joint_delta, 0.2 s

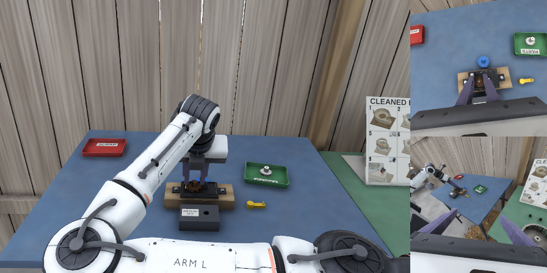R joints 70 40 -18 135 -80 89 45, 334 -53 247, 31 78 -54, 77 -54 -33, 128. L joints 96 110 -76 120 84 -85 -149, 351 551 72, 42 17 -89, 38 -93 0, 27. Torso joints 249. Camera -232 334 520, 84 28 -46, 34 -94 6

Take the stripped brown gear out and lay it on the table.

L498502496502498506500495
